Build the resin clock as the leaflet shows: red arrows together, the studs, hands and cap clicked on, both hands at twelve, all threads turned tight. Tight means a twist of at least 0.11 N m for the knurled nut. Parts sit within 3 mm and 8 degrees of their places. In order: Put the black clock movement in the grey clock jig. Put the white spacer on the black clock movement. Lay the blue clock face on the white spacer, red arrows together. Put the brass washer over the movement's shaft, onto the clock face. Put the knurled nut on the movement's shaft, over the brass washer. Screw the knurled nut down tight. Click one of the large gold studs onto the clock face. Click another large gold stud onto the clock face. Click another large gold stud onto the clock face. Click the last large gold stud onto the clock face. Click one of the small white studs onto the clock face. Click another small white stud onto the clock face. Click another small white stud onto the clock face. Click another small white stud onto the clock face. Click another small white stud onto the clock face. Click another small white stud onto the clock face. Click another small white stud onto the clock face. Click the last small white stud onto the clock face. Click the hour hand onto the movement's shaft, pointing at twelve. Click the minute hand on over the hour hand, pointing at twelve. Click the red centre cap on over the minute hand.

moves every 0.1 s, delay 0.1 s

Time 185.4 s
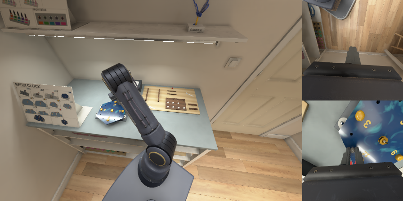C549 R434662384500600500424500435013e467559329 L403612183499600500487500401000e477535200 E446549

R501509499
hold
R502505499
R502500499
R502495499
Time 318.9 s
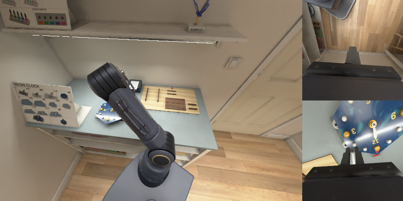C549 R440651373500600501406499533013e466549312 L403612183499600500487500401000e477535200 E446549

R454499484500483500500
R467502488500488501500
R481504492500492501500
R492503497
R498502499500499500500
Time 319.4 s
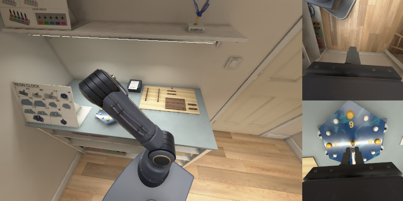C549 R421652367500600501400499509013e459554310 L403612183499600500487500401000e477535200 E446549

hold
hold
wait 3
R502499500
hold
hold
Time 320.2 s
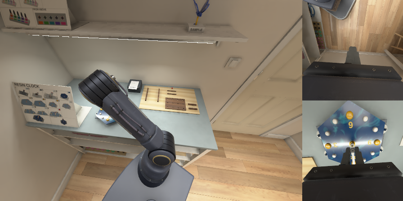C549 R421652367500600501400500509013e459554310 L403612183499600500487500401000e477535200 E446549

hold
R501502499
R502506498
R502509498
R501511499
R501511500
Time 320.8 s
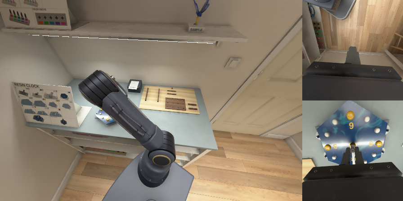C549 R422655366500600501400500509013e458555310 L403612183499600500487500401000e477535200 E446549

R501509499
R501507499
hold
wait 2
R502503500
R502505500
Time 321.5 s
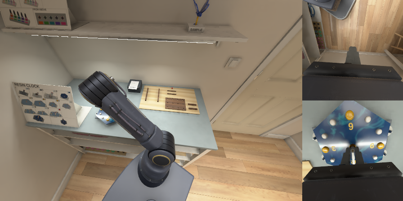C549 R422658366499600501400499509013e457556311 L403612183499600500487500401000e477535200 E446549

R502507500
R502509500
hold
R502507500
R502503500
R502498500
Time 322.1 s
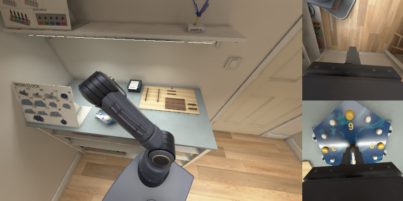C548 R421659367499600501400499509013e457556312 L403612183499600501487500401000e477535201 E446549

R502496500
R502495500
R502495500
hold
hold
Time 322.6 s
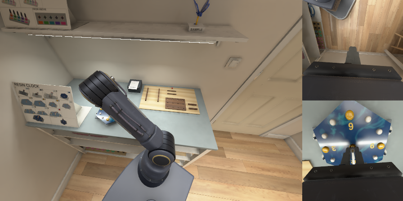C549 R422658366499600501400499509013e458556311 L403612183499600500487500401000e477535200 E446549

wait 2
R501499499
R501500499
R501500500500500499513
hold
R502499500
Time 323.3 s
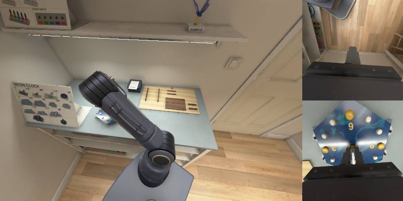C549 R422658366500600501400500509013e457556311 L403612183499600500487500401000e477535200 E446549

hold
hold
R500500499
R500499499
R501494499
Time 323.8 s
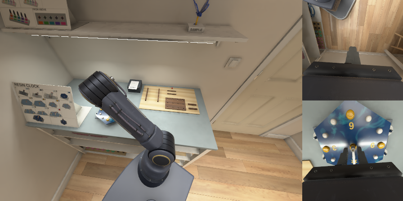C549 R422658366500600501400500509026e457556311 L403612183499600500487500401000e477535200 E446549

R503487501
R511483506
R522483511501500500500e512490501
R535490519e515490506
R544497524502500500500e517492512
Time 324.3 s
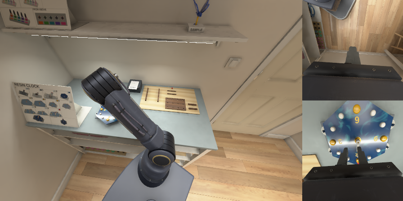C549 R428652370500600502400500509026e461553311 L403612183499600500487500401000e477535200 E446549

R548501527502500500500e519494515
R549502527502500500500
R550502527502500499500
R549502527503500499500
R550502528
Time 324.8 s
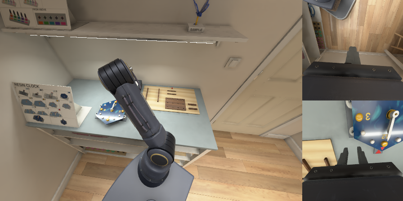C549 R454652385501600505400500509026e471550319 L403612183499600500487500401000e477535200 E446549

R550502527502500500500
R550501527503501500500
R548501526
R550501527502500500500
R549502528503500500500
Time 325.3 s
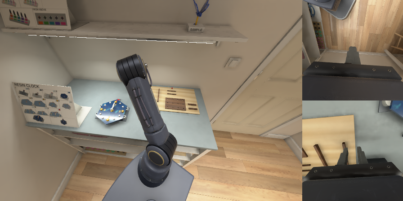C549 R482654401501600509400500510026e484551332 L403612183499600501487500401000e477535200 E446549

R548502527503500499500e515509519
R549501526502500499500e515511520
R549501526502500500500e518513521
R548502527503500500500
R549502527503501500500
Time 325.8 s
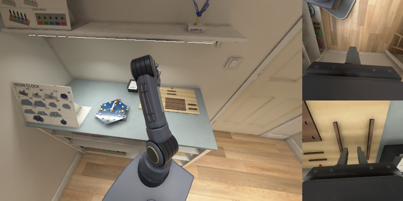C549 R506655415501599513400500510026e491556341 L403612183499600501487500401000e477535200 E446549

R549502527503501500500
R550501527
R549501527503500499500
R548501526
R547501526503500500500
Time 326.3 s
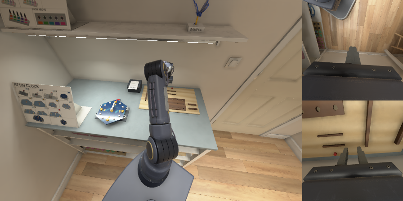C549 R532657430502599517401500510026e504566352 L403612183499600500487500401000e477535200 E446549

R542501523
R537501519502500500500
R523500512
R511499506
hold
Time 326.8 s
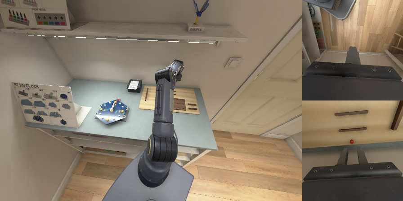C549 R550658440501598519401500510026e517580360 L402612183499600500487500401000e476535200 E446549

R501499499501501499500
hold
hold
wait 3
R499498499
hold
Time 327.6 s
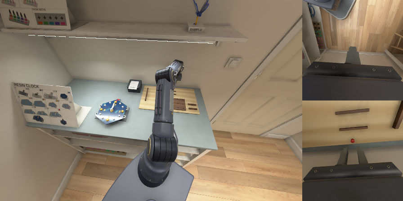C549 R550658441503598520401500511026e517580360 L403612183499600500487500401000e477535200 E446549

hold
hold
R499506498
R499513498
R498518499
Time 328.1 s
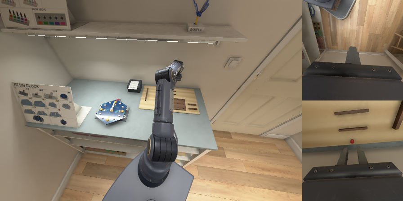C549 R550659441503598519401500511026e517580360 L403612183499600500487500401000e477535200 E446549

R499519499501500501500
R500517499
R500513499
R499507499
hold
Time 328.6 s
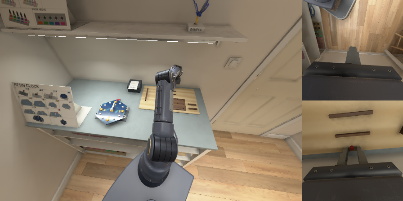C549 R549668441502598520401499511026e517584362 L402612183499600500487500401000e477535200 E446549

R500499499
hold
R500499499500500500474
hold
hold
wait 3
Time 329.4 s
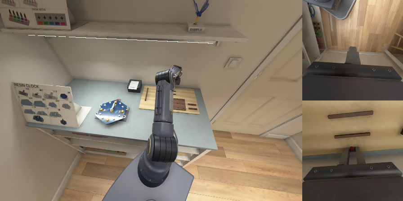C549 R549669441502598520401499511013e517584362 L402612183499600500487500401000e477535200 E446549

hold
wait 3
R500492499
R499486498500499500500
R491479494500498500500e491485494
R481478488500496500500e484477490
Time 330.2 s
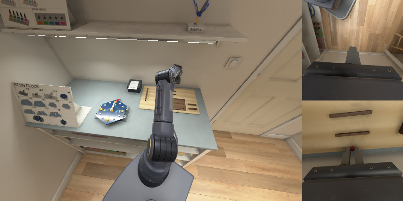C549 R549666441502598520401499510012e517583361 L402612183499600500487500401000e477535200 E446549

R468482481500493500500
R458489475500491500500
R452493472500489500500
R451494471499489500500
R451495471499489500500
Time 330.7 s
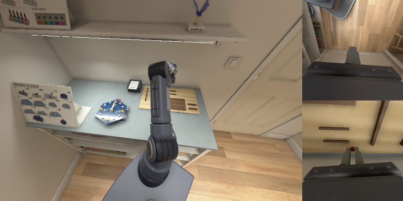C549 R529658429498598521400500495012e505563350 L403612183499600500487500401000e477535200 E446549

R451495472500489500500
R451495472500489500500
R451494471500490500500
R452494471499490500500
R451495471499489500500e485485480
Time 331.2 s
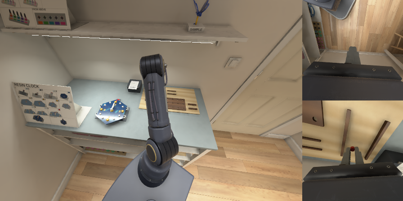C549 R505656416495598520403500477012e499554341 L403612183499600500487500401000e477535200 E446549

R451495471500489500500e485487481
R452495472500489500500
R452495472500490501500
R452495472500490501500
R452495471499489500500
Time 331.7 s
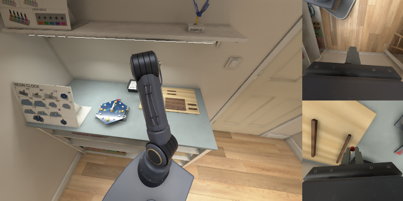C549 R477654399491598518410500456012e491546328 L403612183499600500487500401000e477535200 E446549

R452495472499489500500
R452495472500489500500
R452495472500489500500
R452495471500489500500
R451495471500489500500e481500485
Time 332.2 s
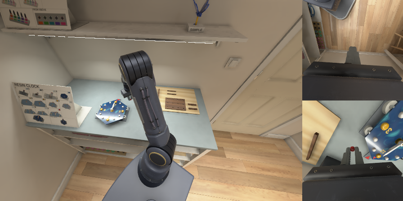C549 R453652386488598516420500441012e486544322 L403612183499600500487500401000e477535200 E446549

R451495471500490501500e479501485
R453495473500490501500e481502488
R457497475500490501500
R463501477500491500500
R475503485500494500500
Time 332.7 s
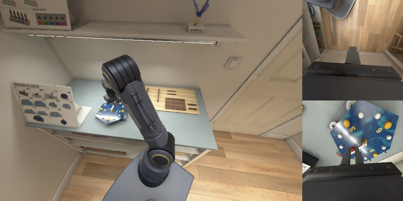C549 R428650371485598513432500426012e476545315 L403612183499600500487500401000e477535200 E446549

R488504492
R496502497
hold
hold
hold
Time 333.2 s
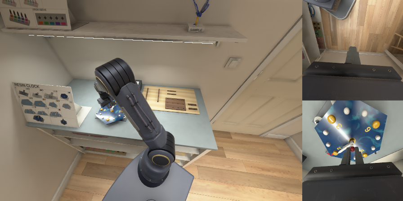C549 R420652367484598513436500423012e472546314 L403612183499600500487500401000e477535200 E446549

hold
hold
R502500500
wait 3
R501502499
R502505499
R502508499
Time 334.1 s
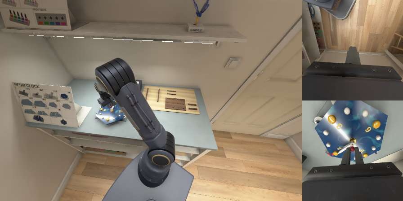C549 R421652367484598513436500423012e472547314 L403612183499600500487500401000e477535200 E446549

R501510499
R501508499
R501504499
hold
hold
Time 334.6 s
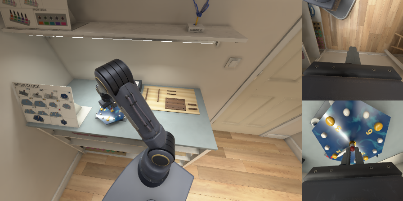C549 R421656367484598513436500423012e470548315 L403612183499600500487500401000e477535200 E446549

R501503499
R501505499
hold
R502505500
R502502500
R502500500
R502498500
